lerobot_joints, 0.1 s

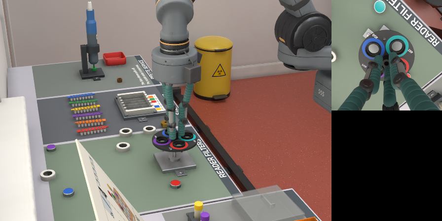R joints 21 -18 23 123 -10 40 -96, 509 -70 86, -1 1 -100, -99 14 1, 15. Torso joints 666. Camera 824 927 643, -25 -86 -43, -96 28 0
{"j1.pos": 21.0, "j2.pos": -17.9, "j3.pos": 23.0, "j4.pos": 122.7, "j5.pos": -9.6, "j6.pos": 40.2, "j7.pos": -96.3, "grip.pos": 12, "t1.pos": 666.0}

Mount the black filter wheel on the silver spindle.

{"j1.pos": 20.7, "j2.pos": -17.7, "j3.pos": 24.0, "j4.pos": 123.0, "j5.pos": -9.7, "j6.pos": 38.8, "j7.pos": -95.1, "grip.pos": 10, "t1.pos": 666.0}
